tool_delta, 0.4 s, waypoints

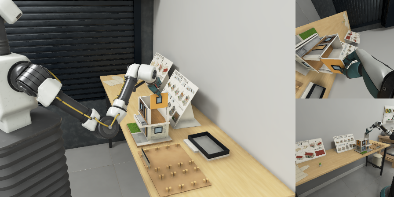R 62 499 1261, 54 81 22, -32 -4 95, 0, tips 15 39 124, 23 54 126, 7 55 125, -10 43 56, -22 42 51. Base. Camera 788, 0 38 92, 100 0 0

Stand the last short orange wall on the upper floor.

R504500505500500500499t502515494i498492497m499493497r500500501l501499501 B500500500
